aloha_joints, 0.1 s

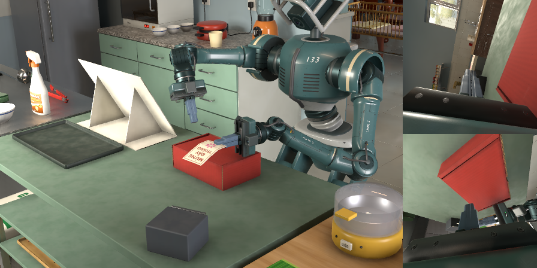R joints 96 34 -82 83 -77 74 -18, 557 -75 173, 18 46 -87, -93 38 1, 0. L joints 34 23 -41 110 -20 -48 -37, 608 92 148, 98 -18 0, 0 -1 -100, 0. Torso joints 345. Base. Camera 1692 1220 777, -63 -69 -36, -73 68 -3
[0.587, 0.395, -0.719, 1.916, -0.352, -0.846, -0.643, 0.00, 1.676, 0.587, -1.429, 1.454, -1.344, 1.289, -0.310, 0.00, 0.345, 0.000, 0.000, 0.000]

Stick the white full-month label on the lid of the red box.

[0.520, 0.337, -0.777, 2.028, -0.439, -0.927, -0.653, 0.00, 1.677, 0.587, -1.429, 1.455, -1.345, 1.288, -0.309, 0.00, 0.345, 0.000, 0.000, 0.000]
